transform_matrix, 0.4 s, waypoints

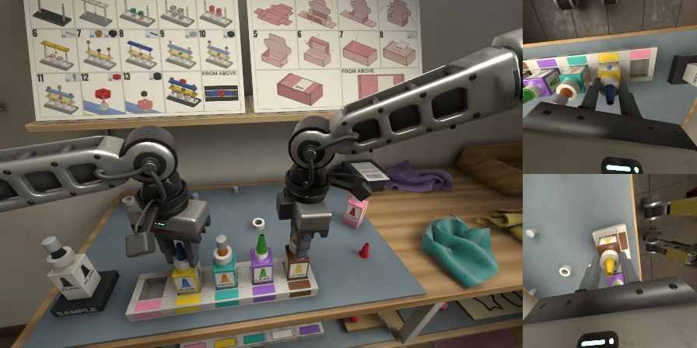R 396 -119 123, 1 0 -100, -100 2 -1, 33. L 395 98 119, 0 0 -100, 31 95 0, 33. Base. Camera 129 -12 451, 84 -11 -53, -13 -99 0
right matrix: -0.016 -1.000 0.007 0.396 -1.000 0.016 0.001 -0.119 -0.001 -0.007 -1.000 0.123; gripper: 0.033
left matrix: -0.950 0.313 -0.004 0.395 0.313 0.950 0.000 0.098 0.004 -0.001 -1.000 0.119; gripper: 0.033
base: 0.000 0.000 0.000

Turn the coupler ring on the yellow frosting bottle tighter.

right matrix: -0.129 -0.992 0.007 0.397 -0.992 0.129 0.000 -0.119 -0.001 -0.007 -1.000 0.123; gripper: 0.025
left matrix: -0.916 0.401 -0.004 0.396 0.401 0.916 -0.001 0.098 0.003 -0.002 -1.000 0.119; gripper: 0.027
